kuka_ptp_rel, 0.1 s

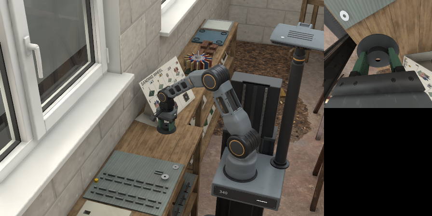R joints 112 27 104 0 49 81, -113 -420 176, 0 -1 -100, -23 -97 1, 50. Torso joints 489. Base. Camera 1642 169 1437, -80 -28 -53, -33 94 0

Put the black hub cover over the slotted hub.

GRIP(39.9)
SET_base({forward -8.2, left 0.0, turn_left 0.00})
